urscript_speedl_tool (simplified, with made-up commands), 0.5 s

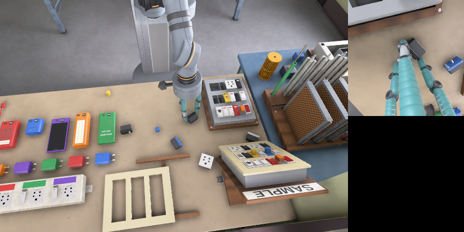R 63 753 445, 8 99 -9, 61 -12 -78, 52. Base. Camera 773, 0 87 49, 100 -1 0

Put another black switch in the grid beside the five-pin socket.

speedl(in_tool([0.003, 0.002, -0.024, -0.01, 0.02, 0.04]), a=5)
rq_move(169)
set_base([0.000, 0.000, 0.000])
